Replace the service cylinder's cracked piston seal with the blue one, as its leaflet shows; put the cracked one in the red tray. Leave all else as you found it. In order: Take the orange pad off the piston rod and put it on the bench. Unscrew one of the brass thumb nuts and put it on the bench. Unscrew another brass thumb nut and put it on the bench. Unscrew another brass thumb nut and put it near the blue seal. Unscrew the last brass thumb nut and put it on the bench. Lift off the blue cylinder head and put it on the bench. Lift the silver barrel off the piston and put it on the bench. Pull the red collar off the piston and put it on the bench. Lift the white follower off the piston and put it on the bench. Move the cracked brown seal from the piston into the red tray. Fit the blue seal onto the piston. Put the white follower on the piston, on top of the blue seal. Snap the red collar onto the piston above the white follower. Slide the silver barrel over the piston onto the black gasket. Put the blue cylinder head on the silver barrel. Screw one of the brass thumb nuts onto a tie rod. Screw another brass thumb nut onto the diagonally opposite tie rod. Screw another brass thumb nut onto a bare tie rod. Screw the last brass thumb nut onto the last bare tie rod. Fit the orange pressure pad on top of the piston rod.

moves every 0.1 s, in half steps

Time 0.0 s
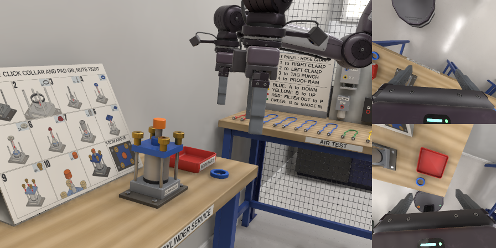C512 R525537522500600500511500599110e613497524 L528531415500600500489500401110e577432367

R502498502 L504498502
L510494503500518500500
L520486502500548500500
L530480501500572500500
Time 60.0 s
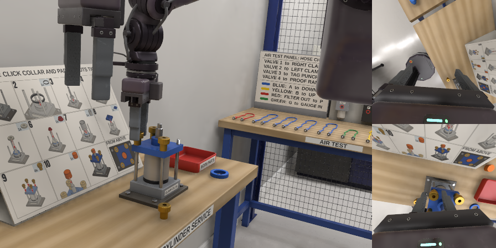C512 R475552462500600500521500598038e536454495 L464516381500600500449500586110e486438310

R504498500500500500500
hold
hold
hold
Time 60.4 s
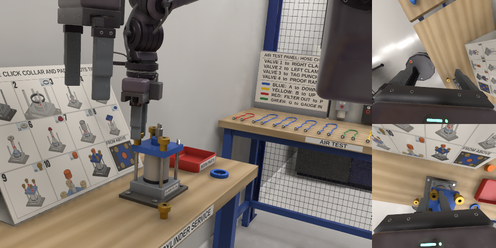C512 R475552462500600500521500598024e536454495 L464516381500600500449500586110e486438310

hold
hold
R502498502500476500500
R502498502500432500500
R502498500500402500500e495474484
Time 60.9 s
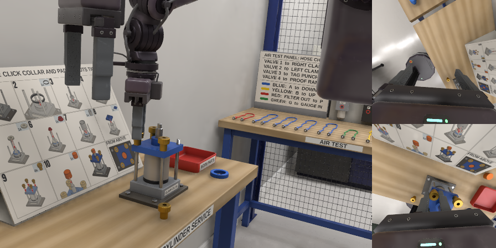C512 R475552462500600500497500600023e536453494 L465516380500600500449500586110e486438310

R502498500500392500500
R502498500500392500500
R502498500500392500500e496470478
R502498500500392500500
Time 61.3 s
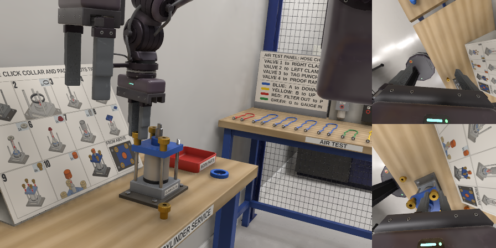C512 R475552462500600500432500573023e535446490 L464516381500600500449500586110e486438311

R504498500500392500500e497488488
R504498500500394500500e498504500
R504498500500394500500e496504498
R504498500500392500500e497500494
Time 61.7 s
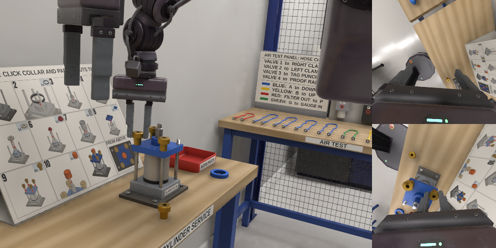C512 R475552462500600500401500489023e535444489 L464516381500600500449500586110e486438311

R504498500500392500500e496502496
R504498500500392500500e498506500
R504498500500394500500e498506500
R504498500500394500500e496502496
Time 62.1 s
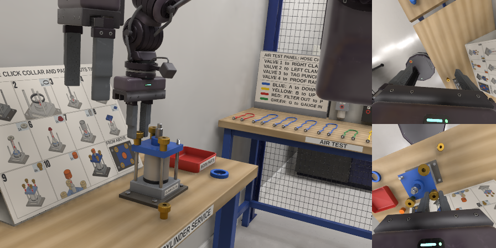C512 R475552462500600500441500419023e535444489 L464516381500600500449500586110e486439310

R504498500500392500500e496500496
R504498500500392500500e496502496
R504498500500392500500e498500496
R504498500500392500500e498504498
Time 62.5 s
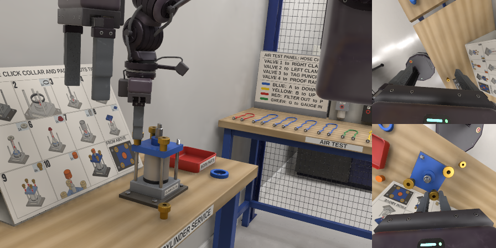C512 R475552462500600500519500402023e535443488 L464516381500600500449500586110e486439310

R504498500500392500500e498508502
R504498502500394500500
R504498502500392500500e497498494
R504498502500392500500e498506500
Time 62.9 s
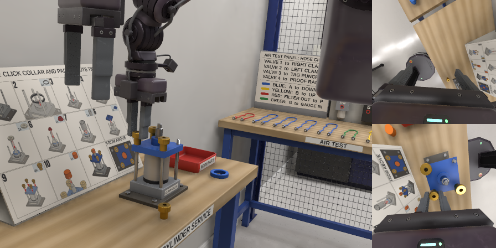C512 R475552462500600500585500448023e535443488 L464516380500600500449500586110e486438310

R504498502500394500500e498506500
R504498502500400500500e496502496
R504498502500412500500
R504498502500438500500
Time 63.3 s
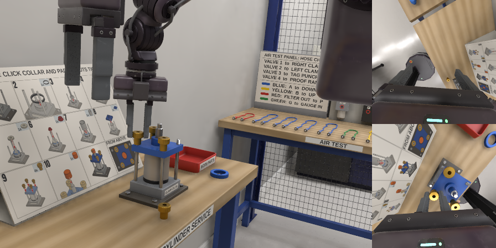C512 R475551462500600500598500520023e535442488 L464516381500600500449500586110e486438311

R504498502500472500500
R504498502500492500500
hold
hold
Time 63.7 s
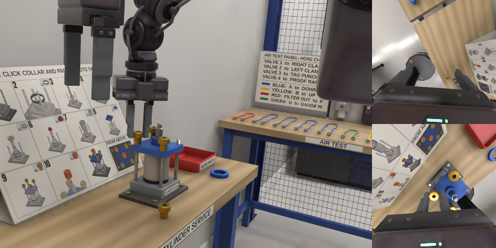C512 R475551462500600500594500533023e535441487 L464516380500600500449500586110e486438311

R504498502500502500510
hold
hold
hold
hold
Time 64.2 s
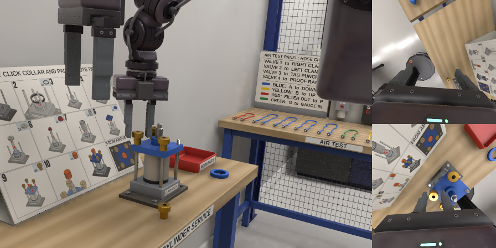C512 R475551462500600500595500532033e535441487 L464516381500600500449500586110e486438311

hold
R502498498500524500500
R502498498500568500500
R502500500500598500500
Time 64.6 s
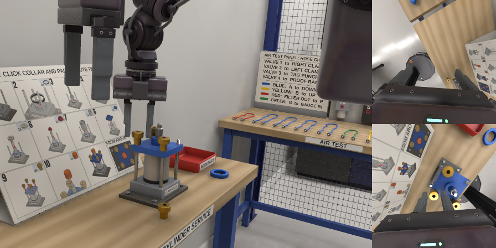C512 R475551462500600500600500499033e535443488 L464516380500600500449500586110e486438310

R504500502500606502500
R504500502500606502500
R504498500500608500500
R504498500500608500500
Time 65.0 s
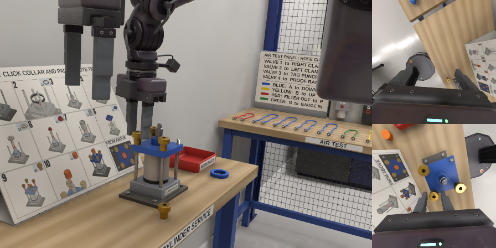C512 R475551462500600500574500433033e536450493 L464516381500600500449500586110e486438310

R502500500500608500500
R502500500500606500500
R504498500500606500500
R504498502500608500500e498508500
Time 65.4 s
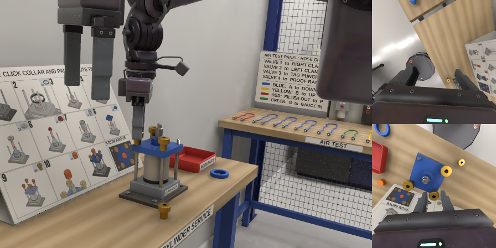C512 R475551462500600500491500400033e536457496 L464516381500600500449500586110e486438310

R504500502500608500500
R502498498500606500500e496502496
R504500500500606500500e497496494
R502498500500608500500e497496494
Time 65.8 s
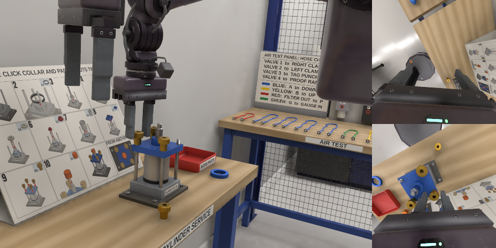C512 R475552462500600500421500439033e536457495 L464516380500600500449500586110e486439310

R504498500500608500500e496502496
R504498500500608500500e496502496
R504500500500608500500e496502496
R502500502502606500500e496502496
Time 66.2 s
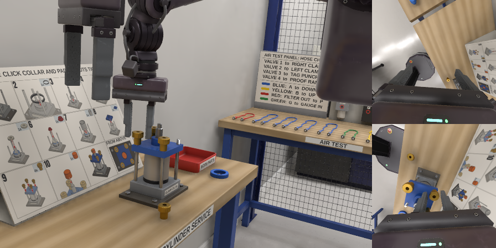C512 R475552462500600500402500517033e536457495 L464516381500600500449500586110e486439310

R502498500500606500500e496500496
R504498500500608500500e498508500
R504498502500608500500e498502498
R504500500500608500500e496502496
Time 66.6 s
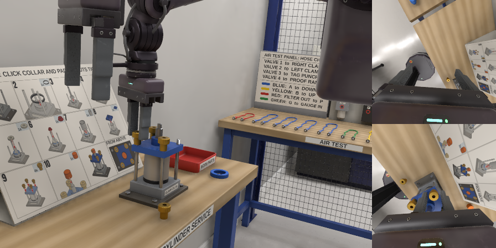C512 R475552462500600500446500584033e536457496 L464516381500600500449500586110e486438310

R504498500500606500500e496502496
R504500500500600500500e498502498
R502500500500588502500e496502496
R502498500500562502500
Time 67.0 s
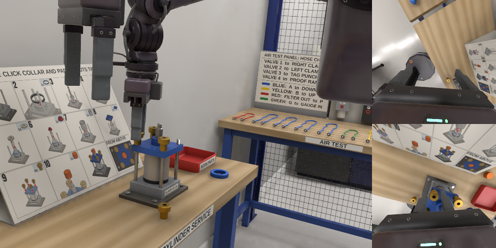C512 R475552462500600500508500600033e536457495 L464516381500600500449500586110e486438310

R504498502500528500500
hold
hold
hold
R502498498500500500467
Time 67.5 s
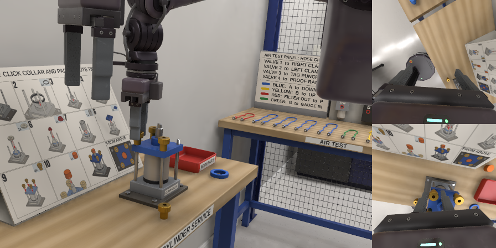C512 R475552462500600500521500598033e536457496 L464516381500600500449500586110e486438310

hold
hold
R504500502
hold
hold
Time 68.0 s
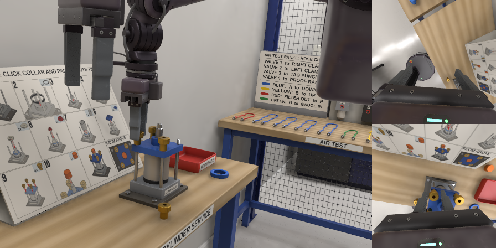C512 R475552462500600500521500598033e536458496 L464516381500600500449500586110e486438310

R504498500
hold
hold
hold
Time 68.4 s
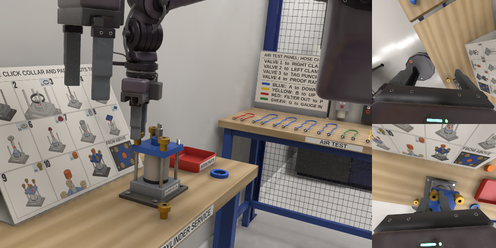C512 R475552462500600500521500598023e536458496 L464516380500600500449500586110e486438310

R504498500500476500500
R504498500500432500500e497478490
R504498500500402500500
R504498500500394500500
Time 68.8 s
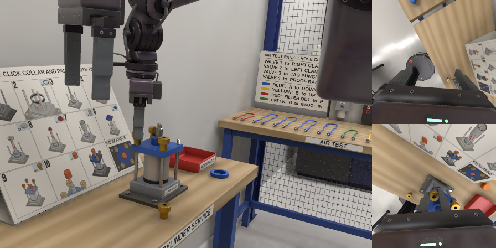C512 R475552462500600500477500597023e536454494 L464516381500600500449500586110e486438310

R504498500500392500500e495472484
R504498500500392500500
R504498500500392500500
R504498500500392500500e496472478
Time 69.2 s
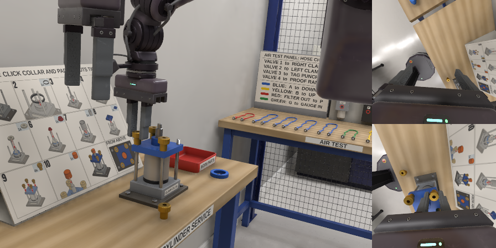C512 R475552462500600500412500548023e535448491 L464516381500600500449500586110e486438310

R504498500500394500500
R504498500500394500500e495488486
R504498500500392500500e496502496
R504498500500392500500e496504498
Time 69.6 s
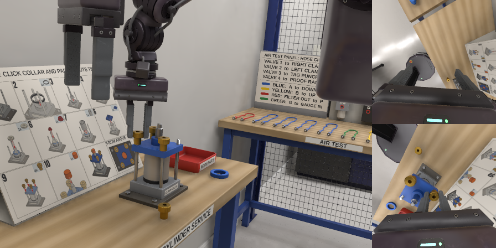C512 R475552462500600500405500468023e535444489 L464516381500600500449500586110e486439310

R504498500500392500500e496502496
R504498500500394500500e496504498
R504498500500394500500e498506500
R504498500500392500500e497500494
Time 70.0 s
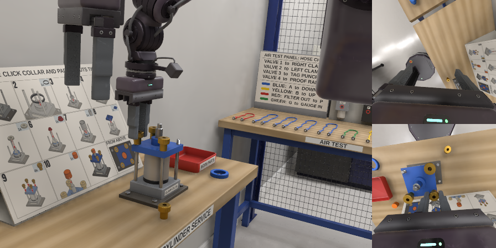C512 R475552462500600500458500409023e535444489 L464516381500600500449500586110e486438310

R504498500500392500500e497500494
R504498500500392500500e496506498
R504498500500392500500e496508500
R504498500500392500500e496502496
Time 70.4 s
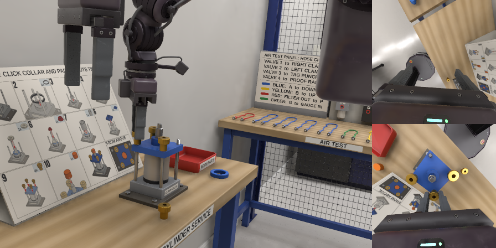C512 R475552462500600500539500408023e535444489 L464516381500600500449500586110e486438310

R504498500500394500500e496502496
R504498500500394500500e496502496
R504498500500392500500e496502496
R504498500500392500500e496502496
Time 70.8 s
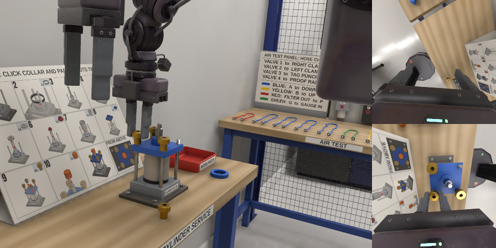C512 R475552462500600500594500466023e535443488 L464516381500600500449500586110e486438310

R504498500500400500500
R504498500500412500500
R504498500500438500500
R504498500500472500500
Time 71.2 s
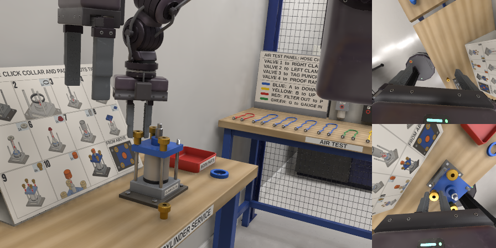C512 R475552462500600500596500530023e535440486 L464516380500600500449500586110e486438310

hold
hold
R504498500500500500510
hold
hold
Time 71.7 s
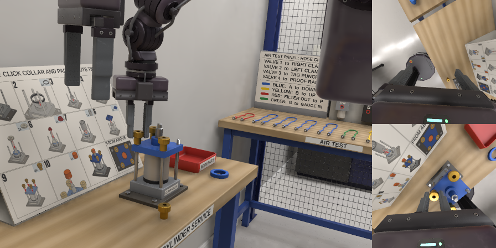C512 R475552462500600500595500533023e535440486 L464516381500600500449500586110e486438310

hold
hold
hold
R502498502500508500500
